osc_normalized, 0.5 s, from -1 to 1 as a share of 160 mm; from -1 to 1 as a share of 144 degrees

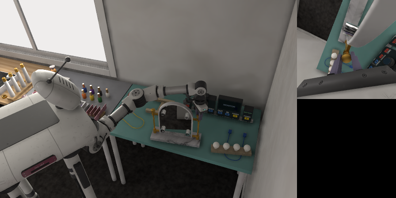R 876 -158 232, 0 0 -100, 29 96 0, 27. Base. Camera 17 -985 1415, 40 64 -66, 81 -58 -8

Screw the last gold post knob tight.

[0.000, 0.000, 0.000, 0.000, 0.000, 0.049, 0.24, 0.000, 0.000, 0.000]
